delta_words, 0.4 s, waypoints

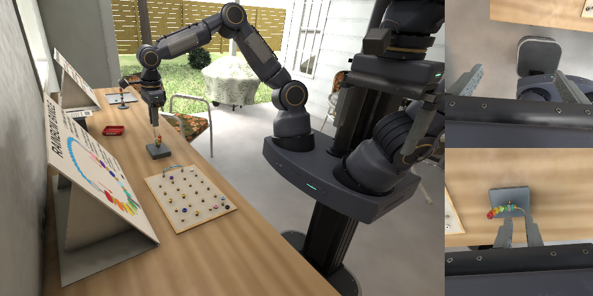R -230 345 832, 0 100 0, -53 0 85, 19. L 261 160 384, 0 100 0, -53 0 85, 110. Base. Camera 466, 2 47 88, 100 -5 0

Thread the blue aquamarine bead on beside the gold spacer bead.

R right 104 down 4 near 113 tipaway 0 L near 1 tipaway 0 B500500500
